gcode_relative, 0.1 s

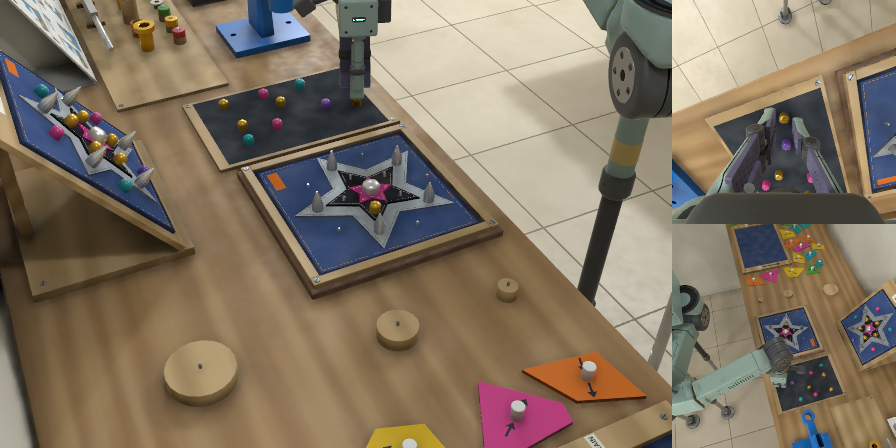R 492 -315 38, 0 0 -100, 38 93 0, 21. Base. Camera 979 637 681, -32 -69 -65, -90 44 -2

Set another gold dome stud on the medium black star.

G91 G1 X-0.9 Y0.3 Z-6.2
